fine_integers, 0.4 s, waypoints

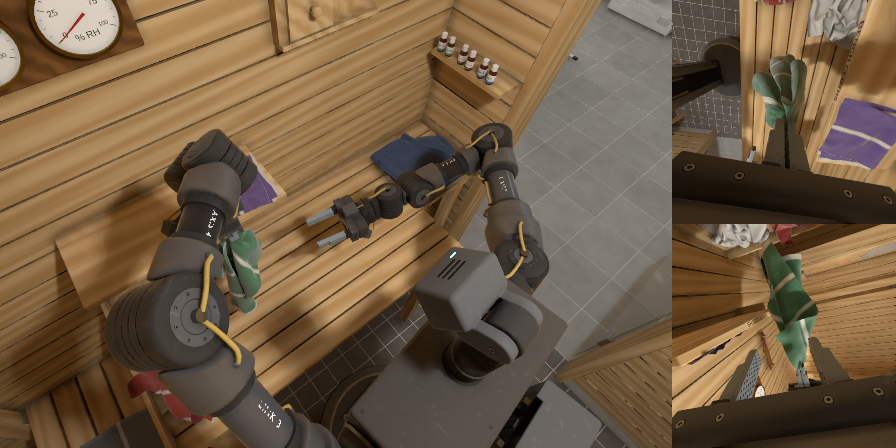R 478 -90 361, 35 93 -9, -94 35 0, 61. L 535 95 507, -1 -7 -100, 97 -24 0, 2. Base. Camera 110 244 1189, 36 -40 -85, -72 -70 2
47769,-8990,36139,-9885,14303,9058,6062,53484,9511,50700,24343,19083,-837,213,0,0,0

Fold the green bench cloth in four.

47889,-8880,36116,-9891,14308,9053,6062,53579,9649,50674,24334,19091,-834,56,1,0,5
